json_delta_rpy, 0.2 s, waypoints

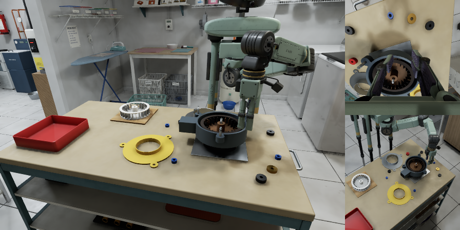R 755 35 142, 1 1 -100, 96 -28 0, 45. Base. Camera 1411 -34 456, -87 -25 -42, -27 96 -3

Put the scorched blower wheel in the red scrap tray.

{"arm": {"position": {"x": -29.2, "y": -43.4, "z": 2.7}, "rotation": {"roll": -0.3, "pitch": 0.4, "yaw": 0.0}}, "base": {"forward": -0.2, "left": -0.2, "turn_left": 0.0}}
